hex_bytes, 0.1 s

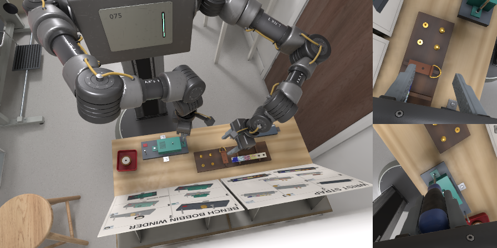R 35 834 383, 0 100 0, -13 0 -99, 29. L 215 909 353, -41 91 -11, -26 0 97, 60. Base. Camera 1002, 5 90 44, 100 -5 0

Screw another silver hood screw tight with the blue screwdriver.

8008008007FE806AB9FC9800800800800800800756800800800
